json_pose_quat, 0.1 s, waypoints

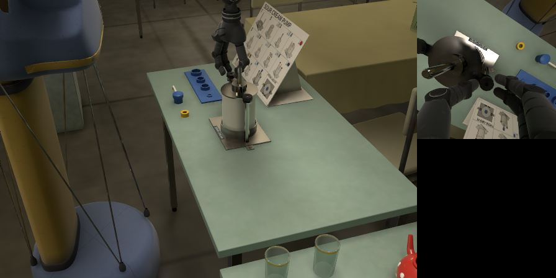R 595 -83 194, -1 0 -100, -55 83 0, 31, tips 0 -27 176, 15 26 178, -15 26 178. Base. Camera 336 -1520 876, 10 83 -55, 99 -14 -3
{"arm": {"position": [0.595, -0.083, 0.194], "rotation": [0.003, 0.289, -0.957, 0.000], "gripper": 0.031, "thumb": [0.000, -0.027, 0.176], "index": [0.015, 0.026, 0.178], "middle": [-0.015, 0.026, 0.178]}, "base": [0.000, 0.000, 0.000]}

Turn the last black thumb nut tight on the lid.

{"arm": {"position": [0.595, -0.083, 0.193], "rotation": [0.004, 0.563, -0.827, 0.000], "thumb": [0.000, -0.026, 0.177], "middle": [-0.015, 0.027, 0.178]}, "base": [0.001, 0.000, 0.000]}
